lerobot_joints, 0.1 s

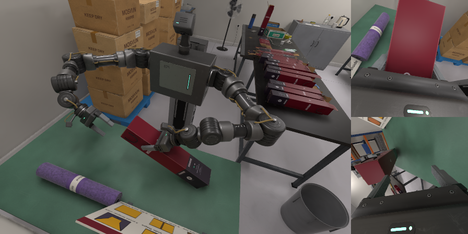R joints 88 52 -85 97 -50 38 -34, 540 -190 180, -5 82 -57, 4 -57 -82, 110. L joints 90 41 -90 110 -31 14 -99, 525 35 204, 7 -87 -50, -100 -8 0, 85. Torso joints 665. Base. Camera 934 274 786, -70 -22 -68, -37 92 9
{"right_j1.pos": 88.0, "right_j2.pos": 51.9, "right_j3.pos": -85.3, "right_j4.pos": 96.8, "right_j5.pos": -50.5, "right_j6.pos": 37.6, "right_j7.pos": -34.4, "right_grip.pos": 100, "left_j1.pos": 89.7, "left_j2.pos": 40.7, "left_j3.pos": -89.9, "left_j4.pos": 110.1, "left_j5.pos": -30.8, "left_j6.pos": 13.9, "left_j7.pos": -98.6, "left_grip.pos": 77, "t1.pos": 664.8, "forward.pos": 0.0, "left.pos": 0.0, "turn_left.pos": 0.0}

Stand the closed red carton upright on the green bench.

{"right_j1.pos": 92.5, "right_j2.pos": 52.5, "right_j3.pos": -88.8, "right_j4.pos": 95.6, "right_j5.pos": -54.0, "right_j6.pos": 38.6, "right_j7.pos": -36.3, "right_grip.pos": 100, "left_j1.pos": 87.8, "left_j2.pos": 42.2, "left_j3.pos": -86.2, "left_j4.pos": 110.7, "left_j5.pos": -25.9, "left_j6.pos": 15.6, "left_j7.pos": -97.5, "left_grip.pos": 68, "t1.pos": 664.7, "forward.pos": 0.1, "left.pos": 0.0, "turn_left.pos": 0.0}
